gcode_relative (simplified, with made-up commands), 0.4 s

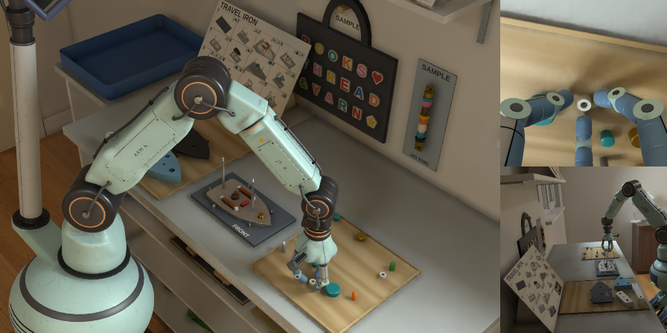R 306 -362 26, 0 0 -100, 35 94 0, 25, tips 0 -21 147, 18 10 147, -18 11 147. Base. Camera -560 -1107 1261, 52 58 -62, 75 -66 0

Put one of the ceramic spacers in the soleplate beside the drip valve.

G91 G1 X-0.2 Y0.1 Z-3.4 A0.0 B0.0 C0.0 S18.5
M100 (thumb) 0.0 5.0 -0.3
M100 (index) -5.1 -3.1 0.0
M100 (middle) 4.1 -3.1 0.0
